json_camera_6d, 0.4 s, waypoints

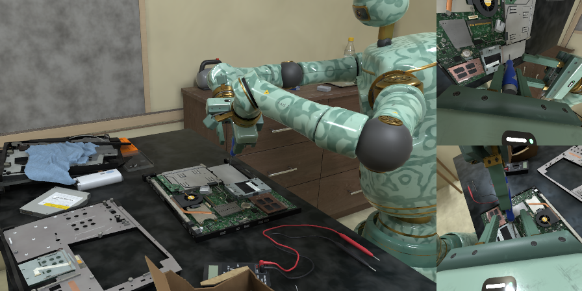R 37 -18 1071, 14 85 -51, -98 6 -17, 46. L 47 -4 1031, -10 52 85, -13 -85 50, 24. Camera 532, 1 -93 -36
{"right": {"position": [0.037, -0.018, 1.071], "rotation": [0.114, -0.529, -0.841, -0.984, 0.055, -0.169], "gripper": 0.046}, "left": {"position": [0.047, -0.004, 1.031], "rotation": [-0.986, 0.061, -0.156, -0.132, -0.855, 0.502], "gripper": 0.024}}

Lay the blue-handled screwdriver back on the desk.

{"right": {"position": [0.041, 0.009, 1.056], "rotation": [0.124, -0.532, -0.838, -0.983, 0.051, -0.177], "gripper": 0.046}, "left": {"position": [0.048, -0.004, 1.031], "rotation": [-0.986, 0.057, -0.154, -0.128, -0.854, 0.504], "gripper": 0.000}}
